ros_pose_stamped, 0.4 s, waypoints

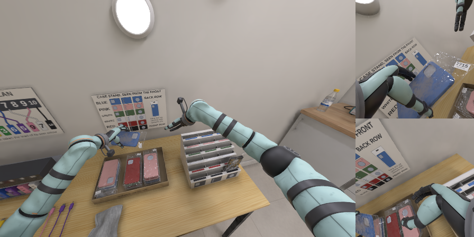R 562 104 294, -18 85 -50, 73 -22 -65, 46, tips 13 10 105, 19 68 105, 5 69 105. L 520 331 245, 46 -16 -87, -88 5 -48, 76, tips 12 5 105, 18 -83 105, 4 -84 105. Base. Head 6 32. Camera 108 12 675, 82 9 -57, 11 -99 0
right_pose: {position: {x: 0.5618, y: 0.1044, z: 0.2936}, orientation: {x: -0.771, y: -0.391, z: -0.128, w: 0.486}}
right_gripper: {position: 0.0461}
right_thumb: {thumb_x: 0.0127, thumb_y: 0.0097, thumb_z: 0.1045}
right_index: {index_x: 0.0194, index_y: 0.0683, index_z: 0.1050}
right_middle: {middle_x: 0.0053, middle_y: 0.0685, middle_z: 0.1052}
left_pose: {position: {x: 0.5201, y: 0.3308, z: 0.2454}, orientation: {x: -0.652, y: 0.715, z: -0.221, w: 0.123}}
left_gripper: {position: 0.0760}
left_thumb: {thumb_x: 0.0125, thumb_y: 0.0050, thumb_z: 0.1048}
left_index: {index_x: 0.0179, index_y: -0.0833, index_z: 0.1054}
left_middle: {middle_x: 0.0038, middle_y: -0.0839, middle_z: 0.1052}
base: {forward: 0.0000, left: 0.0000, turn_left: 0.000}
head: {pan: 0.106, tilt: 0.557}

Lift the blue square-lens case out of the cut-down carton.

right_pose: {position: {x: 0.5700, y: 0.1610, z: 0.3022}, orientation: {x: -0.756, y: -0.294, z: -0.132, w: 0.569}}
right_gripper: {position: 0.0463}
right_thumb: {thumb_x: 0.0128, thumb_y: 0.0096, thumb_z: 0.1045}
right_index: {index_x: 0.0194, index_y: 0.0684, index_z: 0.1050}
right_middle: {middle_x: 0.0053, middle_y: 0.0687, middle_z: 0.1052}
left_pose: {position: {x: 0.5398, y: 0.3081, z: 0.2766}, orientation: {x: -0.734, y: 0.612, z: -0.257, w: 0.146}}
left_gripper: {position: 0.0611}
left_thumb: {thumb_x: 0.0125, thumb_y: -0.0063, thumb_z: 0.1065}
left_index: {index_x: 0.0176, index_y: -0.0757, index_z: 0.1067}
left_middle: {middle_x: 0.0037, middle_y: -0.0807, middle_z: 0.1051}
head: {pan: 0.106, tilt: 0.559}
